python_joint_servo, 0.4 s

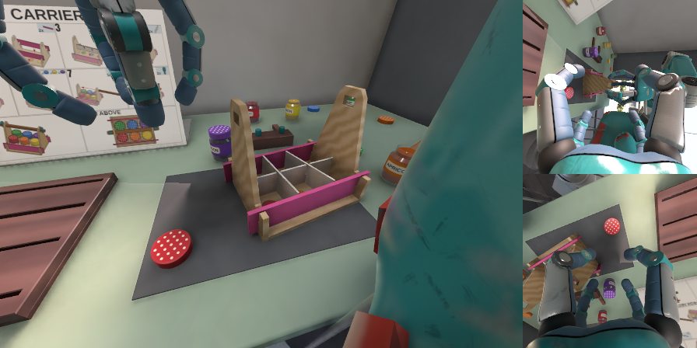R joints 104 50 -82 130 -76 77 -72, 301 -109 148, -1 0 -100, 99 -14 -1, 56, tips 0 -34 123, 34 0 123, 0 35 123, -34 0 123. L joints 42 57 -40 128 105 -33 -172, 369 52 188, 7 -97 -25, 66 -14 74, 91, tips 0 52 123, 52 0 123, 0 -52 123, -52 0 123. Torso joints 396. Base. Head -49 38. Camera 134 -65 183, 52 -60 -61, -75 -66 0
right.servo_j([1.819, 0.872, -1.436, 2.278, -1.321, 1.347, -1.255])
right.gripper.move(0.056)
right.move_thumb(0.000, -0.034, 0.123)
right.move_index(0.034, 0.000, 0.123)
right.move_middle(0.000, 0.035, 0.123)
right.move_ring(-0.034, 0.000, 0.123)
left.servo_j([0.727, 0.991, -0.701, 2.230, 1.825, -0.584, -3.010])
left.gripper.move(0.091)
left.move_thumb(0.000, 0.052, 0.123)
left.move_index(0.052, 0.000, 0.123)
left.move_middle(0.000, -0.052, 0.123)
left.move_ring(-0.052, 0.000, 0.123)
torso.move(0.396)
base.move(0.000, 0.000, 0.000)
head.move(-0.851, 0.655)

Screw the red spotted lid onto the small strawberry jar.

right.servo_j([1.747, 0.715, -1.533, 2.279, -1.502, 1.274, -1.121])
right.move_middle(0.000, 0.034, 0.123)
left.servo_j([0.379, 0.606, -0.240, 2.203, 1.722, -0.863, -3.008])
